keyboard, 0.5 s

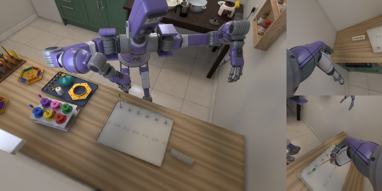R -72 675 504, 0 100 0, 100 0 -4, 4, tips 15 35 125, 24 56 126, 7 52 126, -10 40 63. L 486 591 573, 0 100 0, -15 0 99, 96, tips 15 12 123, 21 -106 124, 4 -106 125, -13 -107 122. Base. Camera 944, 4 83 56, 100 -5 0

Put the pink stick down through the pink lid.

R> a56 r19 s1 e21 x4
